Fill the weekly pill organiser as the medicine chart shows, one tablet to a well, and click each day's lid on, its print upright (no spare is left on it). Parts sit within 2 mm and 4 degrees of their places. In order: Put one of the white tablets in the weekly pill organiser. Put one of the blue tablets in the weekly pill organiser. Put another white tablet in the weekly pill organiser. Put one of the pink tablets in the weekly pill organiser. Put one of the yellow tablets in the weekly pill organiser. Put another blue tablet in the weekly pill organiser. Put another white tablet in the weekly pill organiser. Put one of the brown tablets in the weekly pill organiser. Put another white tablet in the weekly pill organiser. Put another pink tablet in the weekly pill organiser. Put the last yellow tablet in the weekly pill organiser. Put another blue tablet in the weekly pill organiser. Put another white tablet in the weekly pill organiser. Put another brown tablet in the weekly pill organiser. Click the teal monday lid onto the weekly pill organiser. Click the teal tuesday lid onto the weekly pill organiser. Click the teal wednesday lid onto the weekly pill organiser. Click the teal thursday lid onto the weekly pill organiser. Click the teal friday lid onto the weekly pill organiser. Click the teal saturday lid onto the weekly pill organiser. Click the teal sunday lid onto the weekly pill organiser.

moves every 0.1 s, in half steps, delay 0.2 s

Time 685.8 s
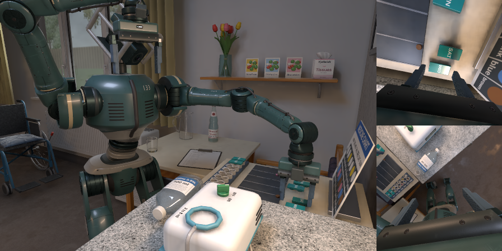C512 R463502423500600500417500443110e390463419 L580597420500600499586499450066e550528488

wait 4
L503500501
hold
hold
hold
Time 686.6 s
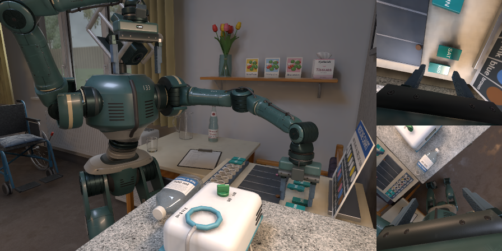C512 R463502423500600500417500444110e390463419 L580597420500600499586499450066e550528488

L500516500
L500528500
L500526500
L500514500
hold
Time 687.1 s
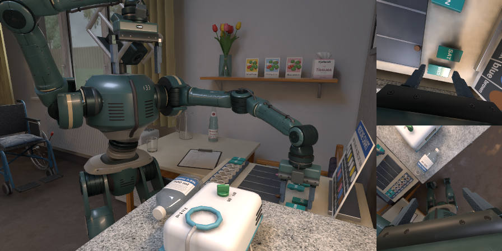C512 R463502423500600500417500444110e390463419 L580600420500600499586499450066e550530488

hold
L500500500500500500478
hold
hold
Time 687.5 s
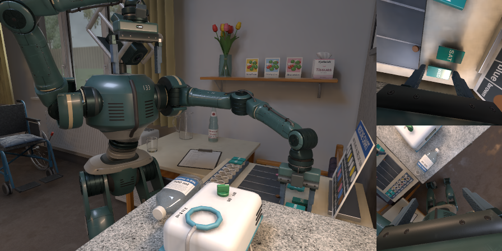C512 R463502423500600500417500444110e390463419 L580601420500600499586499450066e550531488

hold
L500496500
L499474503
L497452508e508466514
